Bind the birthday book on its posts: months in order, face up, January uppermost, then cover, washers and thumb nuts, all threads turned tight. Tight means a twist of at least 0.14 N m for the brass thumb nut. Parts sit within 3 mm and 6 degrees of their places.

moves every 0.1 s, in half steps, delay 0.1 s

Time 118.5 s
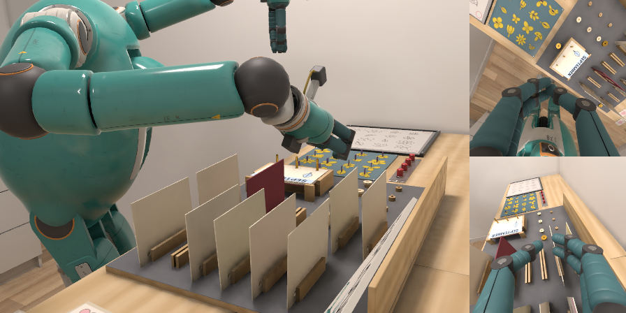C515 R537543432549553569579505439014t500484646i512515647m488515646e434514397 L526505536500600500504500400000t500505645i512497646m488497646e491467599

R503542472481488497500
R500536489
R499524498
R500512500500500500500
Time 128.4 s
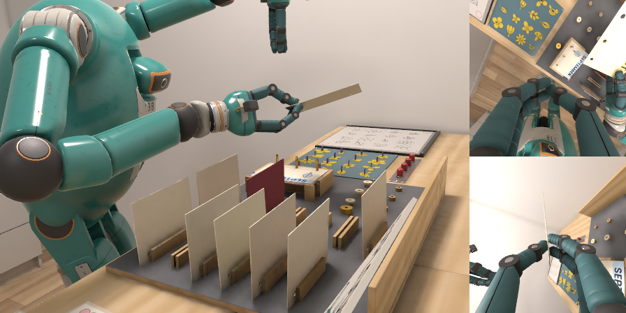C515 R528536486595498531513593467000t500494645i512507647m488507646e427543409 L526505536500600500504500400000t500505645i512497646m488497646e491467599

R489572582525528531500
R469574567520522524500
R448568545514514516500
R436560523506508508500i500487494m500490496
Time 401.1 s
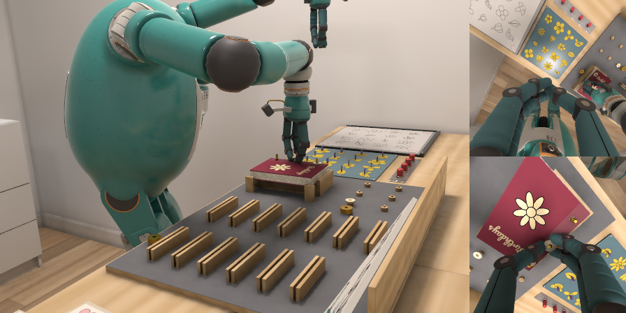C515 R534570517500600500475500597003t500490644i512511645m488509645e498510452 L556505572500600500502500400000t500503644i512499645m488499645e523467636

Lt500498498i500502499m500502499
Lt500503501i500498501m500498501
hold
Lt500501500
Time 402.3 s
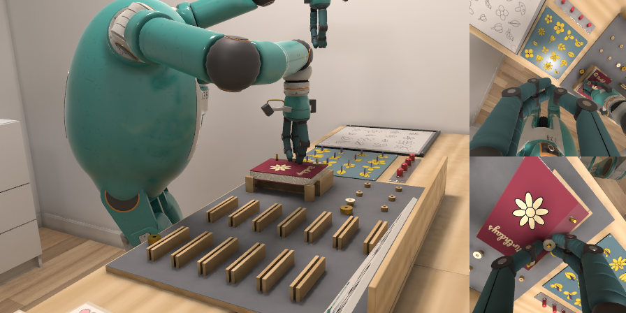C515 R534570517500600500475500597013t500485645i512515646m488514646e498510452 L556505572500600500502500400000t500504643i512497645m488497645e523467636

Rt500493500i500507500m500506500
Rm500502500
Rt500496500i500504500
R500494500t500501500i500501500
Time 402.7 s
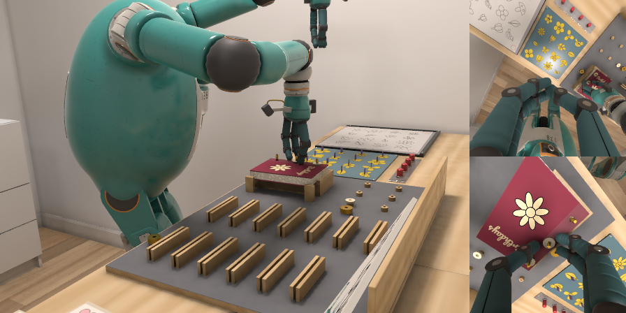C515 R534570517500600500475500597026t500478645i512521646m488521646e498510452 L556505572500600500502500400000t500505643i512497645m488497645e523467636

R500478500t500505499i500497500m500497499 Lt500502501
R505462491t500509498i500493499m500494499
R515452475t500508498m500494499 Li500498501m500498501
R529458453t500498501i500500501m500502501 Lt500502500
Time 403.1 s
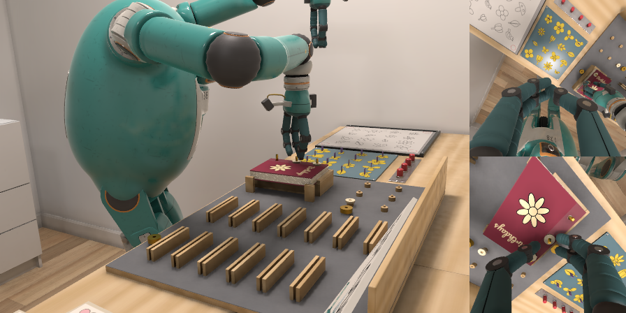C515 R534565516500600500475500597021t500481644i512520646m488518646e498508451 L556505572500600500502500400000t500505643i512497645m488497645e523467636

R541478427t500495502e473464475
R549496412
R552500409
R552500409
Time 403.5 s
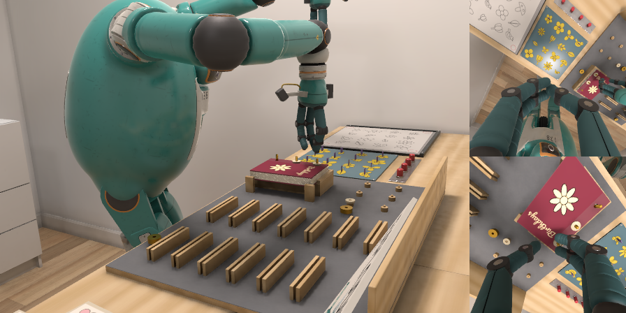C515 R543560502500600500475500597022t500480645i512519647m488519647e493501446 L556505572500600500502500400000t500506643i512496646m488496646e523467636

R552500409 Lt500492496i500506497m500506497
R545512419 Lt500483490i500514492m500514492
R535534439 Lt500479488i500517491m500517491
R522546463 Lt500487494i500511495m500511495
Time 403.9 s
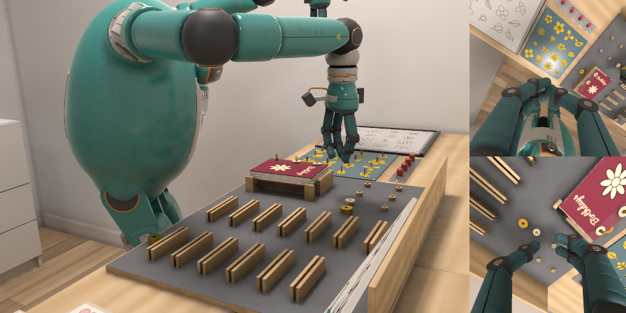C515 R554560482500600500475500597023t500479645i512519647m488520647e490499444 L556505572500600500502500400000t500504642i512498645m488498645e523467636

R508542485 Lt500495498i500505498m500505498
R502530499 Lt500502500i500500501m500500501
R499514503 Lt500505501i500497501m500497501
hold
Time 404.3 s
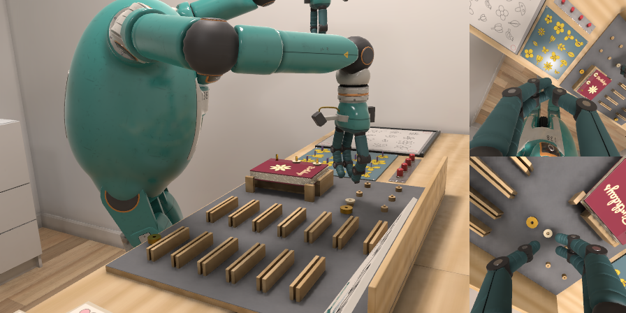C515 R557569477500600500475500597023t500479645i512519647m488520647e490503444 L556505572500600500502500400000t500503642i512498646m488498646e523467636

R500500500 Lt500502501
Li500499500m500499500
Lt500497499i500502499m500503499
Lt500487494i500511495m500511495
Lt500479487i500518490m500518490
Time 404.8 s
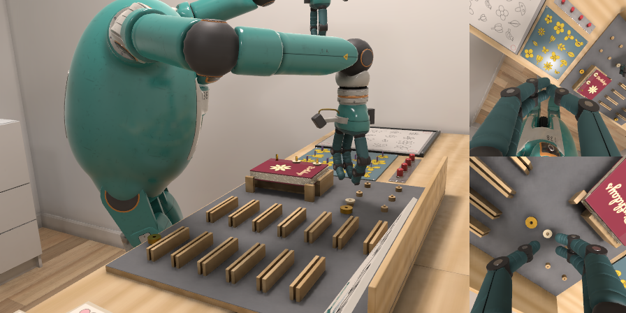C515 R556569478500600500475500597023t500479645i512519647m488520647e490503444 L556505572500600500502500400000t500505643i512496646m488496646e523467636

Lt500483491i500514493m500514493
R500508500 Lt500491495i500508496m500508496
R499524498 Lt500499499i500502499m500502499
R499540498 Lt500505502i500497501m500497501
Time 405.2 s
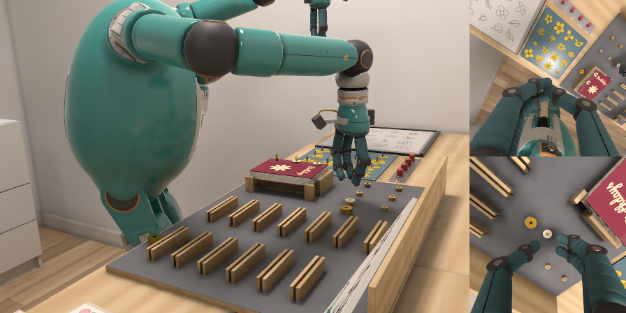C515 R557571478500600500475500597023t500479645i512519647m488520647e490503444 L556505572500600500502500400000t500502642i512498645m488498645e523467636

R499548498
R499546498 Li500498501m500498501
R499536498
R500524500t500505500i500495500m500495500
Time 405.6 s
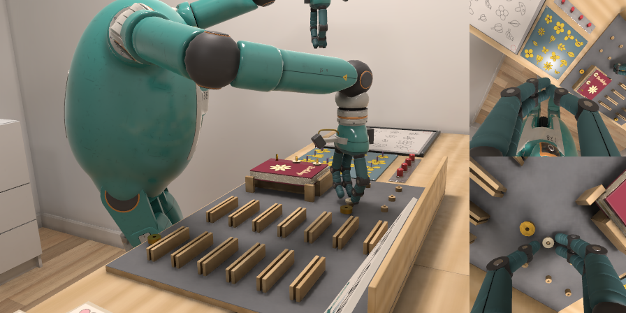C515 R556581477500600500475500597023t500479645i512519647m488520647e490508445 L556505572500600500502500400000t500505643i512496646m488496646e523467636

Li500501500
Rt500505500i500495500m500495500 Lt500492497i500507497m500507497
Rt500505500i500495500m500494500 Lt500483491i500514493m500514493
Rt500501500i500495500m500495500 Lt500480488i500517491m500517491
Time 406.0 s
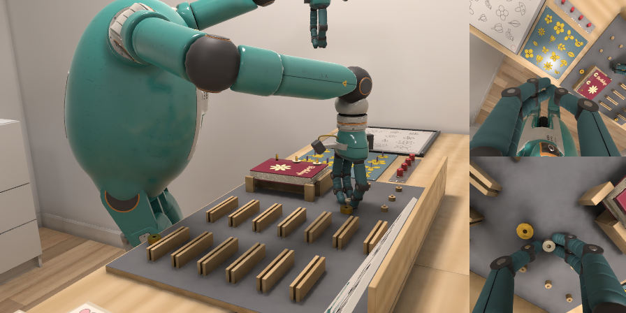C515 R556583477500600500475500597015t500484646i512515647m488516647e490509446 L556505572500600500502500400000t500504643i512497646m488497646e523467636

Ri500497500m500494500 Lt500488492i500511494m500511494
Rt500504499i500498499m500497499 Lt500495497i500505497m500505497
Rt500508497i500497498m500496498 Lt500502500i500499500m500500501
Rt500512495i500494497m500494496 Lt500505502i500497501m500497501
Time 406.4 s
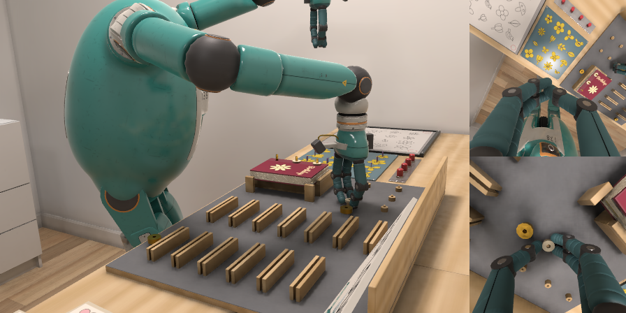C515 R556582477500600500475500597012t500484646i512513647m488514647e490509445 L556505572500600500502500400000t500503642i512498645m488498645e523467636

Rt500510496m500493497 Li500498501m500498501
R501494502m500492497
R501478502t500507498i500496499m500494498 Lt500501501
R500460500 Lt500497499i500502499m500502499
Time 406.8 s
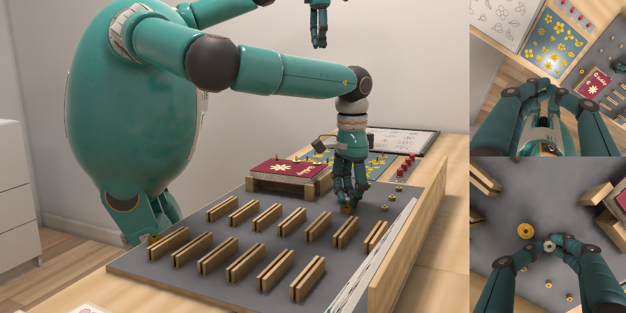C515 R556582477500600500475500597009t500487645i512512646m488513646e490509445 L556505572500600500502500400000t500506643i512496646m488496646e523467636

R500442500 Lt500487493i500510495m500510495
R501424502t500505498m500496499e499458494 Lt500479487i500517490m500517490
R497406504 Lt500484491i500514493m500514493
R485414520 Lt500492496i500508497m500508497
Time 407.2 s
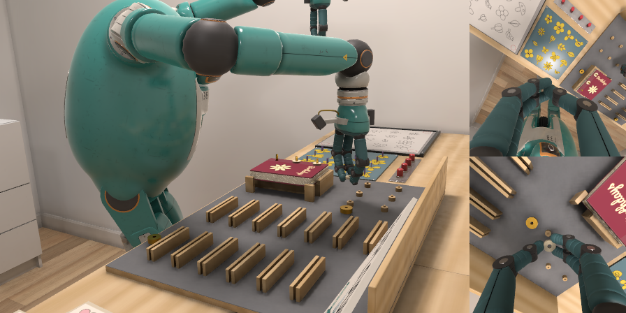C515 R556567477500600500475500597009t500486645i512512647m488513647e490503444 L556505572500600500502500400000t500501641i512498644m488498645e523467636

R464446550t500506497m500495498 Lt500499500i500502500m500502500
R447476574t500507497i500495498m500494498 Lt500505502i500497501m500497501
R440490584 Li500498501
R439498587i500494498 Lt500504501i500498501
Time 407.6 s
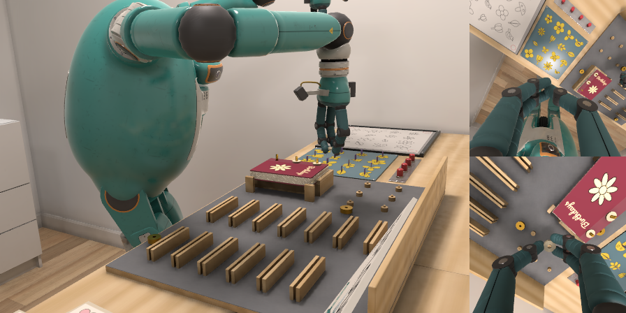C515 R547557489501600500475501597009t500487645i512512646m488513647e489497443 L556505572500600500502500400000t500504642i512496646m488497646e523467636

R439500587m500493498
R439500587 Lt500501500
R438500589t500507497 Lt500492496i500507496m500507497
R441502586 Lt500482491i500515492m500515493
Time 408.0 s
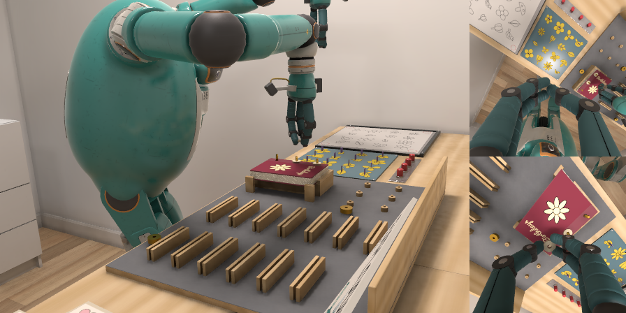C515 R534556509500600499475501597009t500487645i512512646m488513647e492500446 L556505572500600500502500400000t500507643i512495647m488495646e523467636

R446502577t500505498i500496498m500495498 Lt500478487i500519490m500519490
R457504563 Lt500485491i500513493m500513493
R473512537i500496499 Lt500492496i500507497m500507497
R488516517 Lt500499499i500502499m500502499
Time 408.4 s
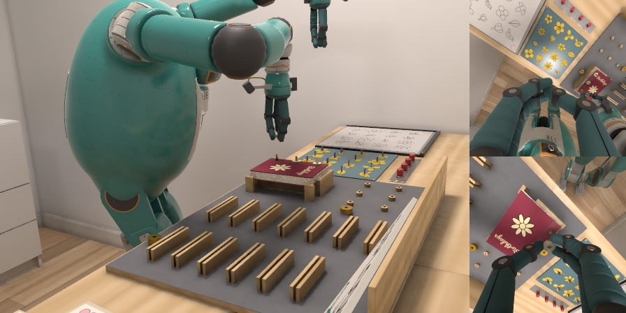C515 R523557524500600500475500597009t500486645i512512646m488513647e501505453 L556505572500600500502500400000t500501641i512499645m488499645e523467636

R495510507 Lt500505502i500497501m500497501
Re500494500 Lt500505502i500497501m500497501
hold
hold
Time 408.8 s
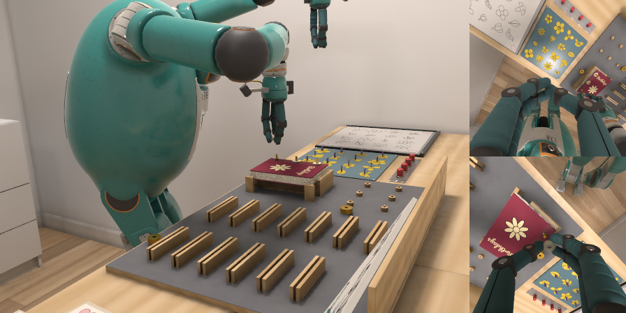C515 R522559526500600500475500597009t500486645i512512647m488513647e502506454 L556505572500600500502500400000t500505642i512496646m488496646e523467636

hold
hold
Lt500492496i500507497m500507497
Lt500483491i500515493m500514493
R501496502 Lt500479488i500517491m500517491
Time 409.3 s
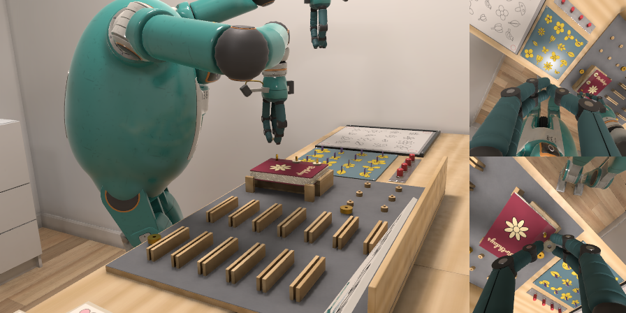C515 R522559526500600500475500597009t500486645i512512647m488514647e502506454 L556505572500600500502500400000t500504642i512497646m488497646e523467636

R499490507 Lt500487493i500511494m500511494
R497490508 Lt500495497i500505497m500505497
R498494505 Lt500502500i500500501m500500501
Lt500505501i500498501m500498501
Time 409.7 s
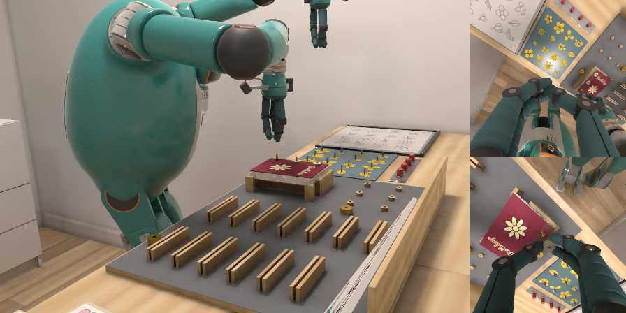C515 R522558527500600500475500597009t500486645i512512647m488513647e503505455 L556505572500600500502500400000t500502642i512498645m488498645e523467636

Lt500503501i500498501m500498501
Lt500502501
hold
hold
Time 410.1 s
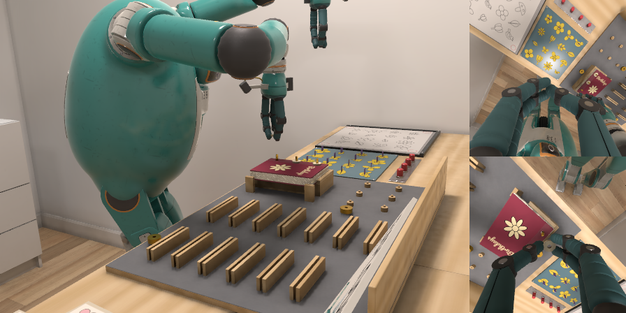C515 R522557527500600500475500597009t500486645i512512647m488513647e503505455 L556505572500600500502500400000t500506642i512496646m488496646e523467636

R498494505t500506498i500495497 Lt500500501
R498488510 Lt500491496i500507496m500508496
R497490508m500494498 Lt500482490i500515492m500515492
R499496503 Lt500481488i500517491m500517491
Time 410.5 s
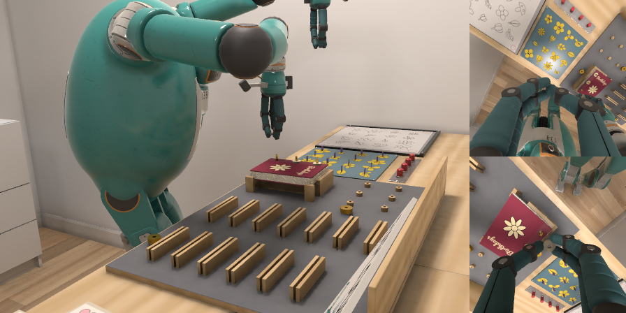C515 R521556528500600500475500597009t500486645i512512646m488513647e504505456 L556505572500600500502500400000t500505643i512496646m488496646e523467636

Rt500507498 Lt500489494i500510495m500510495
Ri500495499 Lt500496498i500505498m500505498
Lt500502501i500499501m500499501
Rt500508497 Lt500504501i500497501m500497501
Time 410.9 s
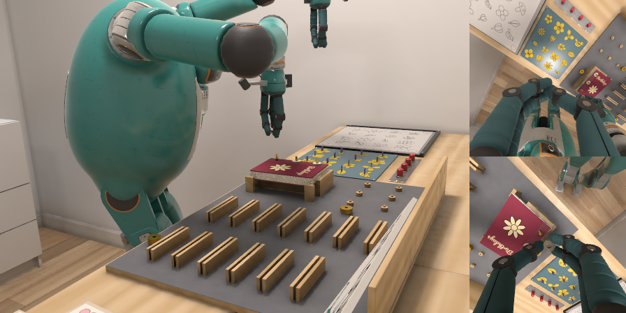C515 R521555528500600500475500597009t500486646i512512646m488513646e505505456 L556505572500600500502500400000t500502641i512498645m488498645e523467636

Lt500504501i500498501
Ri500494498
R500502500 Lt500502501
R501514493
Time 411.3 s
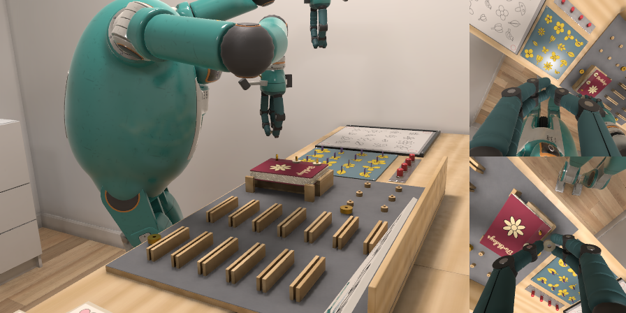C515 R521556528500600500475500597009t500486646i512512646m488513647e505505456 L556505572500600500502500400000t500506643i512496646m488496646e523467636

R504528485 Lt500491496i500508496m500508496
R506536480 Lt500481490i500515492m500516492
R505540478 Lt500478487i500519490m500519490
R502538486 Lt500485491i500513493m500513493
